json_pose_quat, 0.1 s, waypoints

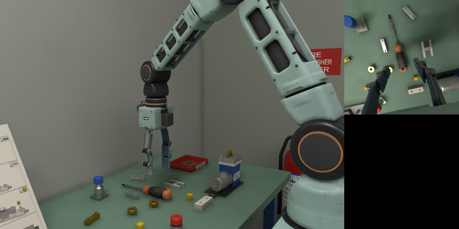R 505 -79 102, 1 0 -100, 1 -100 0, 69. Base. Camera -69 605 402, 59 -79 -16, -80 -60 -2
{"arm": {"position": [0.505, -0.079, 0.102], "rotation": [0.000, -1.000, -0.006, -0.007], "gripper": 0.069}, "base": [0.000, 0.000, 0.000]}

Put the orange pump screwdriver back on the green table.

{"arm": {"position": [0.497, -0.078, 0.117], "rotation": [0.001, -1.000, -0.005, -0.009], "gripper": 0.097}, "base": [0.000, 0.001, -0.001]}
